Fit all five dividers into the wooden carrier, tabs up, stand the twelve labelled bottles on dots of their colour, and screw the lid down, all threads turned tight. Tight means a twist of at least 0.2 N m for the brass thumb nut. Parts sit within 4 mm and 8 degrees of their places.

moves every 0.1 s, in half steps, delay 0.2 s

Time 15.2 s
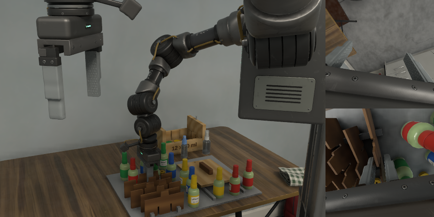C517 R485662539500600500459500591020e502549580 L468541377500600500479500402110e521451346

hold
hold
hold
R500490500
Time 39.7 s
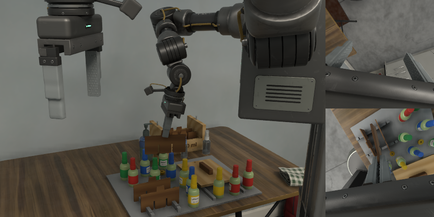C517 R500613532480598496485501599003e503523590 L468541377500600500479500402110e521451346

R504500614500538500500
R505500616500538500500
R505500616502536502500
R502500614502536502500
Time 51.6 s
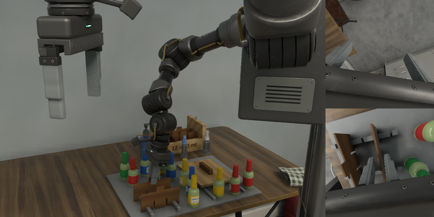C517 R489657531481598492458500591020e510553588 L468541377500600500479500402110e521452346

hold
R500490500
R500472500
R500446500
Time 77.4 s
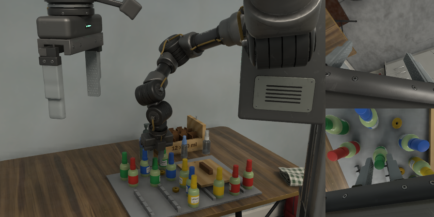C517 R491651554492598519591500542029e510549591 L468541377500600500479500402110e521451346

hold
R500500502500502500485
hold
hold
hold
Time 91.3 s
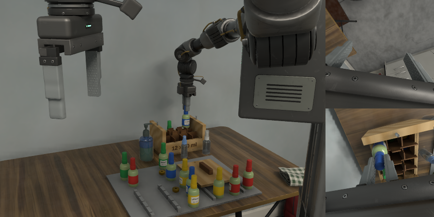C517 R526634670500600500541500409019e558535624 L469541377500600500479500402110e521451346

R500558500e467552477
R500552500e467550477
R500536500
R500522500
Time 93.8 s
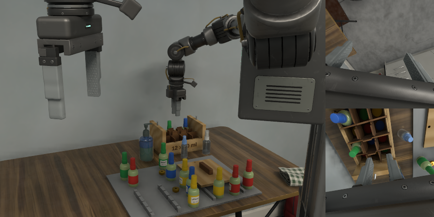C517 R511630639500600500541500409029e563531626 L468541377500600500479500402110e521451346

R452500400
R450500398
R450500396
R452500398
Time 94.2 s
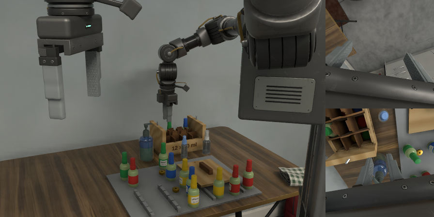C517 R501630618500600500541500409029e555532624 L468541377500600500479500402110e521451346

R450500398
R452500398e427512465
R450500398e422508459
R450498400e420504453
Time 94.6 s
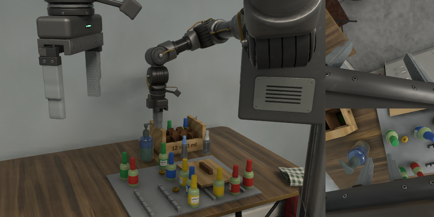C517 R491630597500600500541500409029e542536619 L468541377500600500479500402110e521451346

R452500400e418498447
R452504400e420502441
R452510400
R454526406
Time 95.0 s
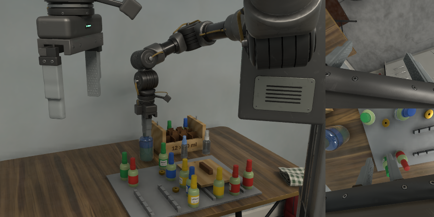C517 R481630576500600500541500409029e525537609 L468541377500600500479500402110e521451346

R461540419
R476548449
R489544474
R498528492
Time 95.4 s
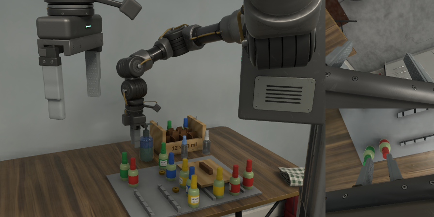C517 R471635556500600500541500409029e511542595 L468541377500600500479500402110e521451346

R500510500
hold
hold
hold
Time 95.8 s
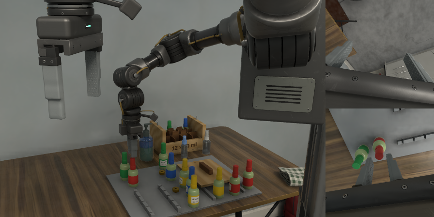C517 R470641553500600500541500409029e509546591 L468541377500600500479500402110e521451346

R498522500
R500542500502498500500
R502548500
R500538500
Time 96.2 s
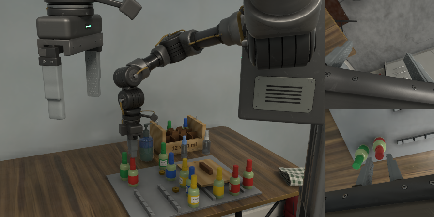C517 R470642553500600499541500409029e509547591 L468541377500600500479500402110e521451346

R500522500
R500508500
hold
hold
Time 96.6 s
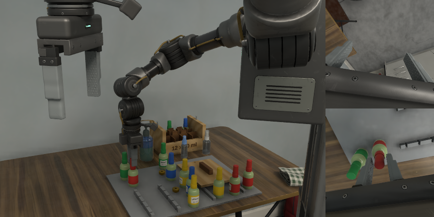C517 R470650553500600500542500409029e509552588 L468541377500600500479500402110e521451346

R500500500500500500486
hold
hold
hold
R500496500
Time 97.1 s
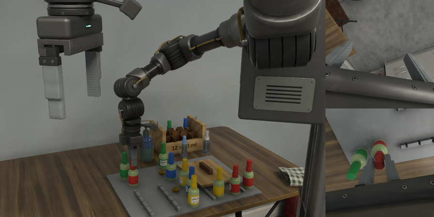C517 R470651553500600500542500409019e509552588 L468541377500600500479500402110e521451346

R500480500500500500494
R500460500e496472512
R500434500e497456518
R500414500e497444522
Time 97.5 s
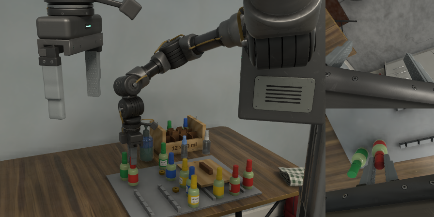C517 R470648553500600500542501409019e509551589 L468541377500600500479500402110e521451346

R500398502e493422522
R502392504e491404520
R505390518e499390524
R509398534e513394530
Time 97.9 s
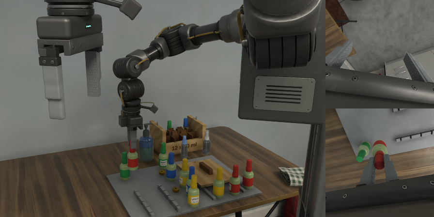C517 R470630553499600500542501409019e508540593 L468541377500600500479500402110e521451346

R516414559e532414543
R521434581e548428550
R526460599e558454552
R526480607e566476555
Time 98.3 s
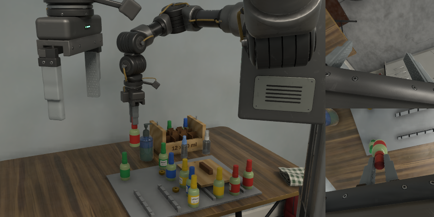C517 R472610562499600500542501409019e511519599 L468541377500600500479500402110e521451346

R526494609e568492553
R524498609e566496547
R526498609e562498540
R528500609e557500534
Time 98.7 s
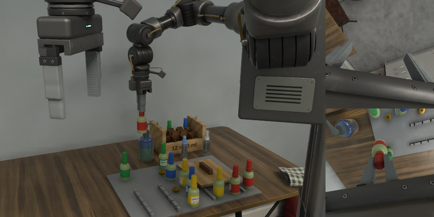C517 R477606584500600500542500409019e524513610 L468541377500600500479500402110e521451346

R526500607e551500528
R526500609e545500522
R526500609e543498520
R526500609e537508517
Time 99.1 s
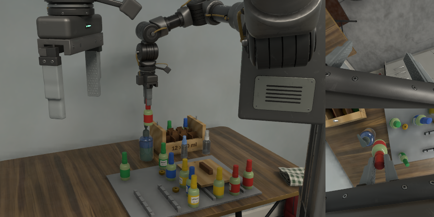C517 R483607606500600500542500409019e536513618 L469541377500600500479500402110e521451346

R526500607e529510513
R526500609500502500500e522506511
R526506607e508508504
R526514607e496514500
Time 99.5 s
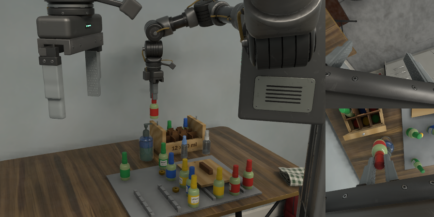C517 R488607629500600500542500409019e543514621 L468541377500600500479500402110e521451346

R524530597e482522493
R517546581
R510552552
R505546524
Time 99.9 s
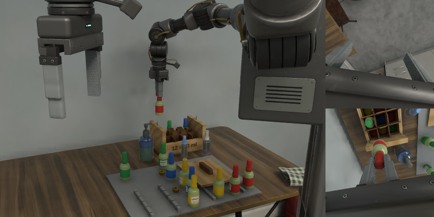C517 R493611650500600499541499409019e543517621 L469541377500600500479500402110e521451346

R500528504
hold
hold
hold
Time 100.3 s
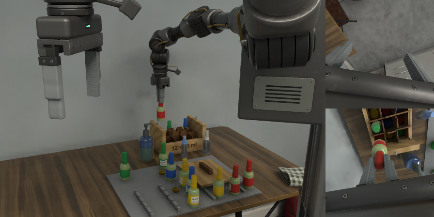C517 R494619655500600500541500409019e538523619 L468541377500600500479500402110e521451346

hold
R498520500
R498540502
R498548500
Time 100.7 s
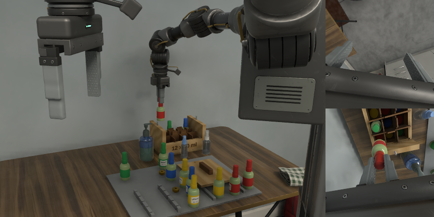C517 R494619655500600500541500409019e538523619 L468541377500600500479500402110e521451346

R500544500
R500538500
R500532500
R502532500
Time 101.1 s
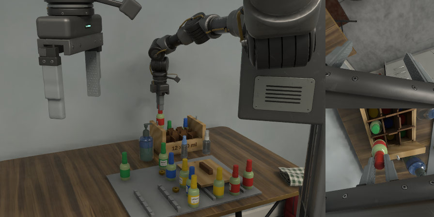C517 R494629655500600500542500409019e535530617 L468541377500600500479500402110e521451346

R500538500
R500550500
R500558500
R500560500
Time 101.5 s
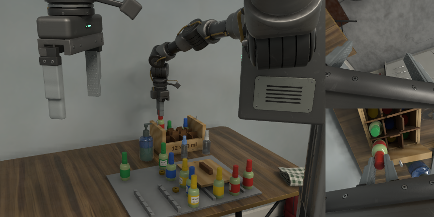C517 R494635655500600500541500409019e533536614 L469541377500600500479500402110e521451346

R500552500
R500536500
R500522500
hold
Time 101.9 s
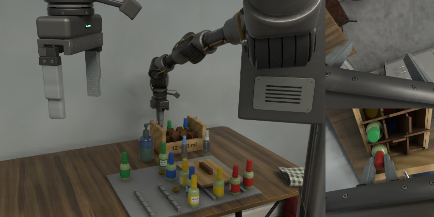C517 R494648655500600500542500409019e528548607 L468541377500600500479500402110e521451346

hold
hold
R500500500500500498510
hold
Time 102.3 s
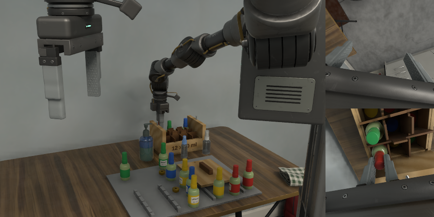C517 R494650655500600500541500409019e527552605 L468541377500600500479500402110e521451346

hold
hold
R502488502e509476518
R502468502e517448533
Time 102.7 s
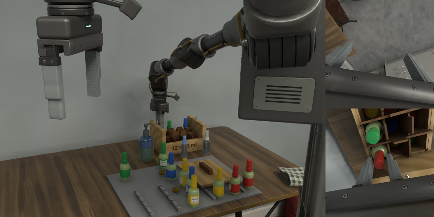C517 R494650655501600500542500409029e526553604 L468541377500600500479500402110e521451346

R504448492e532426549
R507434474e550412560
R514440445500500498500e570424559
R523458413502500496500e578446551
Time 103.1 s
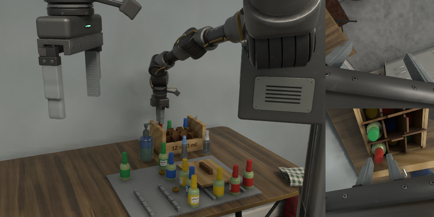C517 R494643654500600500541500409029e529544610 L468541377500600500479500402110e521451346

R526476393502500494500e565472535
R528490385502500494500e547486522
R528500385502500494500e524494511
R527506383502500494500
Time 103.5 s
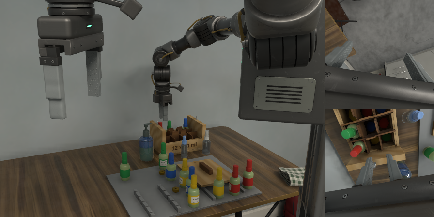C517 R499635636503600502541501409029e544532621 L469541377500600500479500402110e521451346

R529506381502500492500
R531506381502500492500
R529504383500500494500
R529504383500500494500e461508483
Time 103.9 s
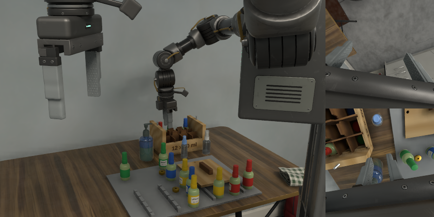C517 R504635613508600505541501409029e548532622 L468541377500600500479500402110e521451346

R530504385502500492500e449508478
R530504385502500492500e441516470
R528504385502500494500e439524464
R528504385502500494500e426520455
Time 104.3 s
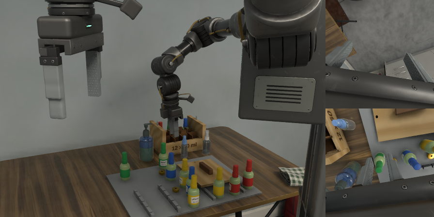C517 R511636589512599506541501409029e541534619 L469541377500600500479500402110e521451346

R530506387502500494500e416520441
R530510387502500492500e407516430
R524514405502500494500e419516431
R515520431
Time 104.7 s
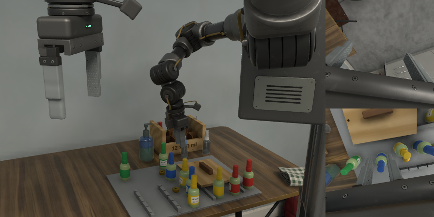C517 R517637565516598508542501409029e526538610 L469541377500600500479500402110e521451346

R510520460500500498500
hold
hold
R500500502
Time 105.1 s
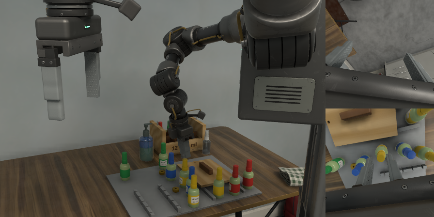C517 R520641552518598509542501409029e514543598 L468541377500600500479500402110e521451346

hold
hold
hold
R500522500
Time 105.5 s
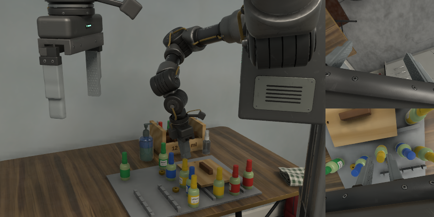C517 R520641552518598509542500409029e514543598 L468541377500600500479500402110e521451346

R500542500500500498500
R502548500
R500540500
R500524500
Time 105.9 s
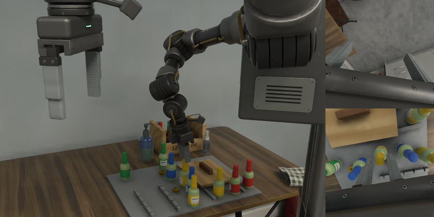C517 R520646552519598509542500409029e514546597 L469541377500600500479500402110e521451346

hold
hold
hold
hold
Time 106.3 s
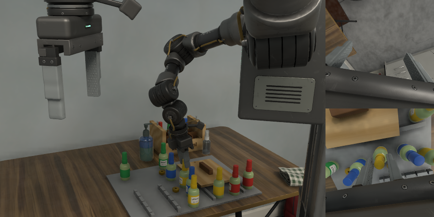C517 R520651552519598509542500409029e515550596 L468541377500600500479500402110e521451346

R500500500500500500486
hold
hold
hold
R502490500
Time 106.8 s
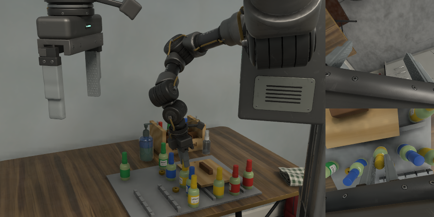C517 R520651552519598509542500409019e515550596 L468541377500600500479500402110e521451346

R502474500500500500494
R500450500
R500430502
R499422518500496500500
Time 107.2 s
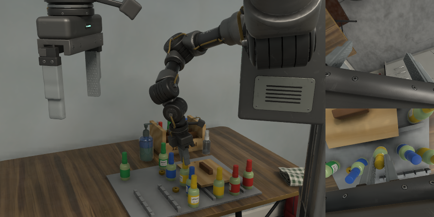C517 R520647552519598509542500409019e515548596 L468541377500600500479500402110e521451346

R498428548500490500500e513424536
R497444578500486500500e530416547
R498458598500482500500
R498472608500480500500
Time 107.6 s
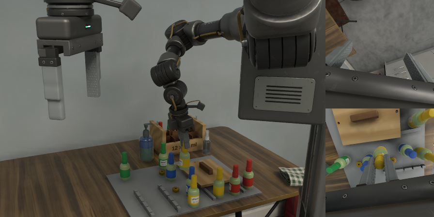C517 R519632558518598510546500411019e516537602 L468541377500600500479500402110e521451346

R498480612500478500500
R496482614502478500500
R496484610502478500500
R496484610502476500500
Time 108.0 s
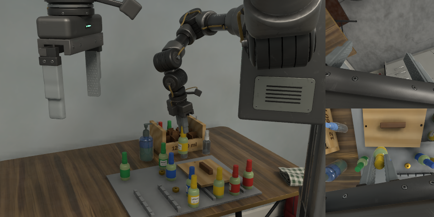C517 R519627581517598511558500419019e530525614 L468541377500600500479500402110e521452346

R496484610500476500500
R496482612500478500500
R496482614500478500500
R496484612502476500500
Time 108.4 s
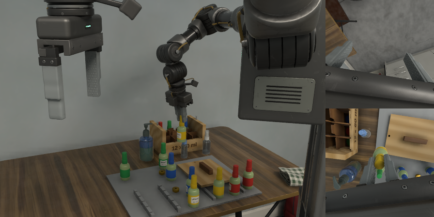C517 R518623603515598514571500429019e546521622 L468541377500600500479500402110e521452346

R496484610502476500500e539486513
R494484610502478502500e532486509
R494482610502478502500
R496484612502476500500
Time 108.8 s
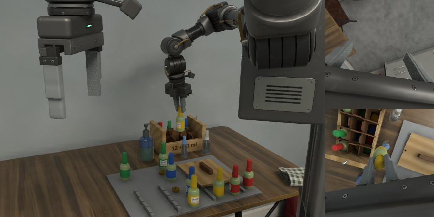C517 R517620627512598516581500441019e557519626 L469541377500600500479500402110e521451346

R496484612502476500500
R494488610502478500500
R494494602500480500500e492514498 Le500500502
R495504580500482500500
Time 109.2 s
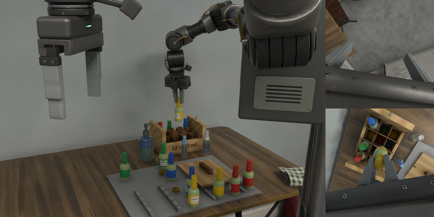C517 R516617650509598518589500455019e561518627 L469541377500600500479500402110e521451346

R496516550502488500500
R497516522
R498510506
R500502500
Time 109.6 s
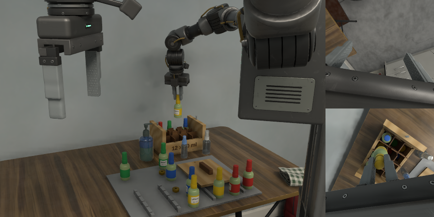C517 R516618665507598520594500465019e558521626 L468541377500600500479500402110e521451346

hold
hold
R498520498
R498540498
